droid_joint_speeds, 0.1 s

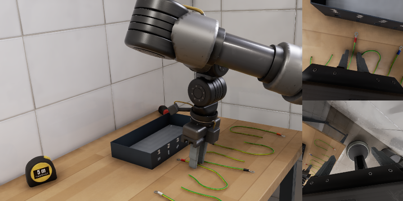R joints 150 -10 -132 81 -42 66 -172, 489 14 1131, 0 0 -100, 0 -100 0, 110. L joints -5 112 -7 142 -66 -6 4, 303 496 864, 13 11 -98, 67 -75 0, 24. Torso joints 619. Camera -516 699 1298, 95 -10 -29, -13 -99 -6

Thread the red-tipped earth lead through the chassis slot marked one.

[0.00, 0.01, 0.00, 0.01, 0.00, 0.00, 0.00, 0.00, 0.00, 0.01, 0.00, 0.02, 0.00, -0.01, 0.02, 0.78, 0.000]
